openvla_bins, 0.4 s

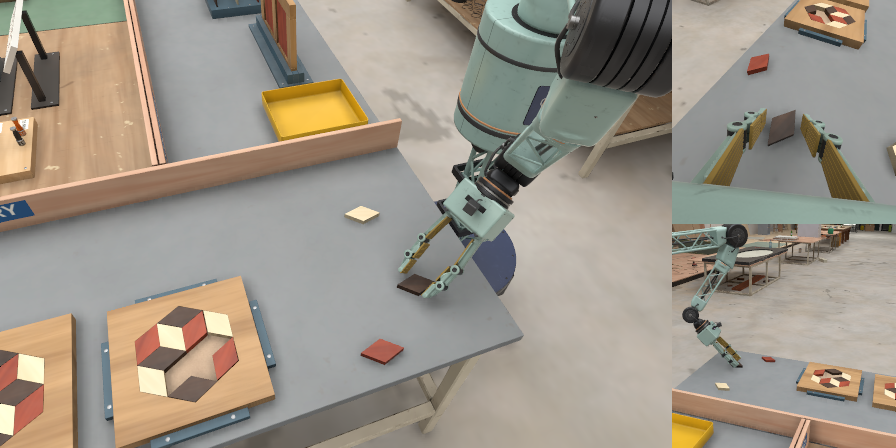R 195 122 1080, -59 76 28, -58 -64 50, 70. Base. Camera 928, 5 -65 -76

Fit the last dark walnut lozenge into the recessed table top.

128 128 128 128 128 128 22 128 128 128
